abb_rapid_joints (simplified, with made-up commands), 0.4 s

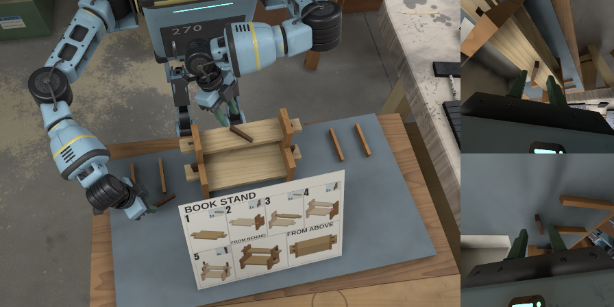R joints 106 38 -101 64 118 -75 87, 575 -253 84, -15 38 -91, -93 -37 0, 40. L joints 127 7 -96 103 90 -101 -42, 433 14 250, 29 29 -91, -70 71 0, 40. Torso joints 458. Base. Camera 1063 -107 1227, -46 9 -88, 20 98 0
T_ROB_R: MoveAbsJ [105.6,38.1,-101.5,63.8,118.0,-75.3,87.5], v10, fine, tool0;
T_ROB_R: g_MoveTo 40.0;
T_ROB_L: MoveAbsJ [127.3,6.6,-96.2,102.6,89.9,-100.9,-42.1], v10, fine, tool0;
T_ROB_L: g_MoveTo 40.0;
Set_torso [458.4];
Set_base [0.0,0.0,0.0];

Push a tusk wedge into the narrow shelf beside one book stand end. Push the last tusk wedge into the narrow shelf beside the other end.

T_ROB_R: MoveAbsJ [104.9,38.2,-101.7,65.3,117.0,-73.7,88.4], v30, fine, tool0;
T_ROB_R: g_MoveTo 26.0;
T_ROB_L: MoveAbsJ [126.5,7.0,-97.1,102.4,88.8,-100.1,-42.6], v30, fine, tool0;
T_ROB_L: g_MoveTo 25.9;
